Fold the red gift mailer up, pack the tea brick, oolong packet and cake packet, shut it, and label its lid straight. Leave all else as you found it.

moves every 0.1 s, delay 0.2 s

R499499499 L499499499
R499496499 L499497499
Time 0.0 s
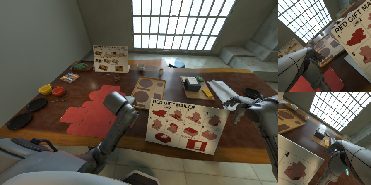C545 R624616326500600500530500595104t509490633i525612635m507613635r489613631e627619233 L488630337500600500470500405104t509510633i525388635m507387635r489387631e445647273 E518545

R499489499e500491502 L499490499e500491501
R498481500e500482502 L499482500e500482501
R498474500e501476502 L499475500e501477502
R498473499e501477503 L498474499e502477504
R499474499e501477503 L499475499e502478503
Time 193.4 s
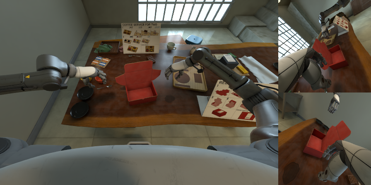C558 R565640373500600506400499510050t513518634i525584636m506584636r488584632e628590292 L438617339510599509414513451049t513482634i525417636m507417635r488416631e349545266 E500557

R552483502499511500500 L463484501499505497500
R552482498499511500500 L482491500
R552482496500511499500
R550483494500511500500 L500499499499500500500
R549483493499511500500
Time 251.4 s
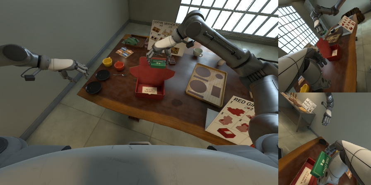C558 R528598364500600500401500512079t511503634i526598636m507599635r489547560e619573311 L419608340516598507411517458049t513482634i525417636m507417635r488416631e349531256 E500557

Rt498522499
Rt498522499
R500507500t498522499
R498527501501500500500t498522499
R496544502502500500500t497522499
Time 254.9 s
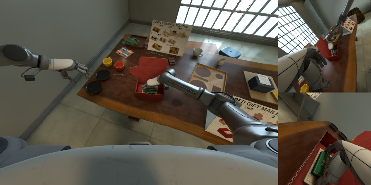C558 R524679369501600505401500511086t510500634i526602635m507602635r489547560e602610299 L419608340516598507411517458049t513482634i525417636m507417635r488416631e349531257 E500557

Rr500499506
Rr500500504
Rr500500503
hold
R501495500
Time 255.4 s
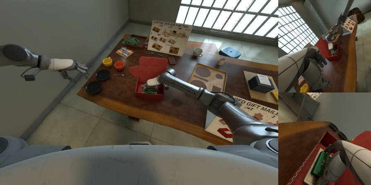C558 R524679369501600505401500511096t509495634i526607635m507607635r489544570e602610299 L419608340516598507411517458049t513482634i525417636m507417635r488416631e349531257 E500557

R501485499
R501473499
R503459499
R509451498
R521452496499502500500
R533458495499503501500
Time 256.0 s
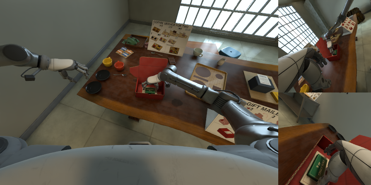C558 R524668369501600506401500511096t509495634i526607635m507607635r489543571e606606300 L419608340516598507411517458049t513482634i525417636m507417635r488416631e349531257 E500557

R543464493499504501500
R548467493498504500500
R549469492498504500500
R549470492498504500500
R550472492499504500500
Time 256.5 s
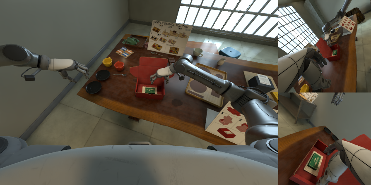C558 R541647366500600505401500516096t509495634i526607635m507607635r489543571e622595295 L419607340516598507411517458049t513482634i525417636m507417635r488416631e349531257 E500557

R550473492499504501500
R552474492498504501500
R552474492498504500500
R552475492499504500500
R551476492499504500500
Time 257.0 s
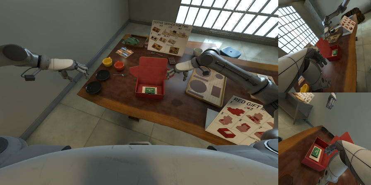C558 R567632363500600504403499524096t509495634i526607635m507607635r489543571e639581283 L419608341516598507411517458049t513482634i525417636m507417635r488416631e349531257 E500557

R552476491498504500500
R552476492498504500500
R552475492499504500500e512473482
R551475492499504500500e510473484
R549475492499504500500
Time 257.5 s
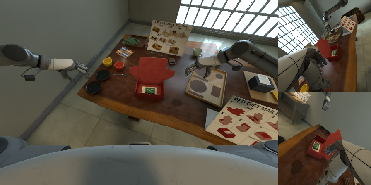C558 R595619359500600502405499531096t509495634i526607635m507607635r489543571e649567271 L419607341516598507411517458049t513482634i525417636m507417635r488416631e348531257 E500557

R548475492499505500500
R548475492499504500500
R540479493499503499500
R521489495499502499500
R505496498
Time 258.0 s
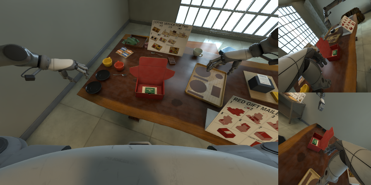C558 R621606355499600501407499538096t509495634i526607635m507607635r489543571e653554261 L419607341516598507411517458049t513482634i525417636m507417635r488416631e348531257 E500557

hold
hold
hold
hold
R500499498
